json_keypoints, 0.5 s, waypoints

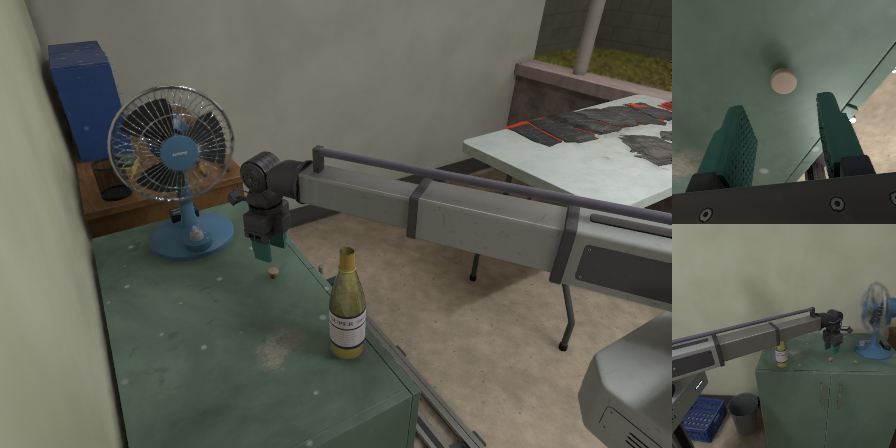R 716 442 81, 0 0 -100, 55 -84 0, 47. Camera -61 698 650, 74 -40 -53, -49 -87 -2
{"arm": {"points": [716.2, 441.6, 201.2, 697.6, 469.9, 81.3, 734.4, 413.9, 81.1]}}

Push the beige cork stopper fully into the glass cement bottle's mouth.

{"arm": {"points": [716.1, 441.6, 143.1, 697.6, 469.9, 23.2, 734.4, 413.9, 23.0]}}
